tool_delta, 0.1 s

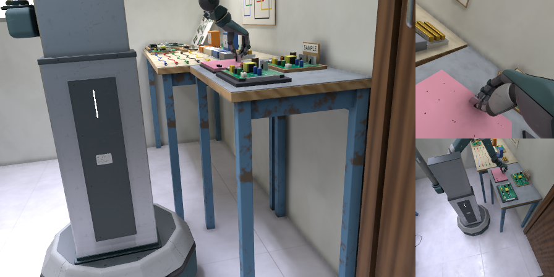R 111 143 1483, -2 99 12, 98 0 21, 5, tips 15 38 124, 24 58 125, 6 58 125. Base. Camera 993, -2 31 95, 100 6 0

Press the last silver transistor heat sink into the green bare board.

R501500496500500500495t502517493i498491497m499491496 B500500500
